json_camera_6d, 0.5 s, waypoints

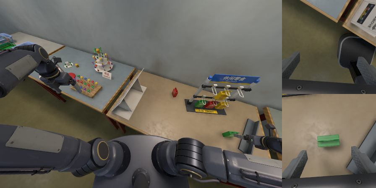R 697 288 640, 5 18 98, 99 9 -6, 84. L -410 -18 538, 0 58 81, 100 0 0, 110. Base. Head 0 54. Camera 829, 0 -58 -81
{"right": {"position": [0.697, 0.288, 0.640], "rotation": [0.099, -0.979, 0.178, 0.994, 0.088, -0.064], "gripper": 0.084}, "left": {"position": [-0.410, -0.018, 0.538], "rotation": [0.002, -0.813, 0.582, 1.000, 0.001, -0.002], "gripper": 0.110}, "base": [0.000, 0.000, 0.000], "head": [0.002, 0.950]}

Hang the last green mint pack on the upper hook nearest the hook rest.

{"right": {"position": [0.700, 0.301, 0.706], "rotation": [0.104, -0.978, 0.183, 0.994, 0.093, -0.065], "gripper": 0.078}, "left": {"position": [-0.410, -0.018, 0.538], "rotation": [0.002, -0.812, 0.583, 1.000, 0.001, -0.002], "gripper": 0.110}, "base": [0.000, 0.000, 0.000], "head": [0.003, 0.950]}
